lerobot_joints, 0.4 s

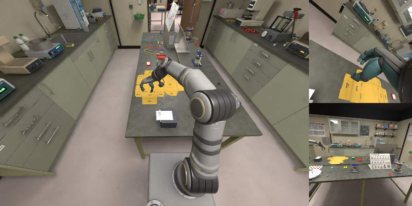R joints 1 23 17 85 33 57 -75, 505 207 233, 1 4 -100, 27 96 4, 38, tips 13 14 104, 20 64 105, 5 65 105. Torso joints 569. Base. Head 0 50. Camera 17 160 687, 64 0 -77, 0 -100 0
{"j1.pos": 1.3, "j2.pos": 22.6, "j3.pos": 17.3, "j4.pos": 84.5, "j5.pos": 33.1, "j6.pos": 57.4, "j7.pos": -74.9, "grip.pos": 47, "thumb_x.pos": 12.9, "thumb_y.pos": 13.9, "thumb_z.pos": 104.2, "index_x.pos": 20.4, "index_y.pos": 64.3, "index_z.pos": 104.8, "middle_x.pos": 5.4, "middle_y.pos": 64.6, "middle_z.pos": 105.2, "t1.pos": 569.3, "forward.pos": 0.0, "left.pos": 0.0, "turn_left.pos": 0.0, "pan.pos": 0.1, "tilt.pos": 50.0}

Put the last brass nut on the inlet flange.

{"j1.pos": 1.3, "j2.pos": 22.5, "j3.pos": 17.3, "j4.pos": 84.6, "j5.pos": 33.2, "j6.pos": 57.4, "j7.pos": -75.0, "grip.pos": 47, "thumb_x.pos": 12.8, "thumb_y.pos": 14.0, "thumb_z.pos": 104.2, "index_x.pos": 20.8, "index_y.pos": 64.1, "index_z.pos": 104.8, "middle_x.pos": 5.3, "middle_y.pos": 64.5, "middle_z.pos": 105.1, "t1.pos": 569.3, "forward.pos": -0.3, "left.pos": 107.9, "turn_left.pos": 0.1, "pan.pos": 0.1, "tilt.pos": 50.0}
